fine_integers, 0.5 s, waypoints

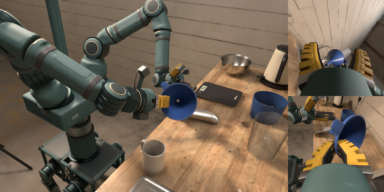R 624 -104 254, 27 87 -40, 94 -15 32, 1. L 613 114 233, 80 -40 45, -54 -15 83, 71. Camera 904 -621 644, -47 70 -54, 83 56 0
62413,-10357,25439,-15799,-16552,-13428,84,61270,11380,23346,11249,4285,13269,7121

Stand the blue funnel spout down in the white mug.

60458,-15847,25023,-14295,-23965,-12247,6,61244,11390,23378,11249,4282,13264,7005
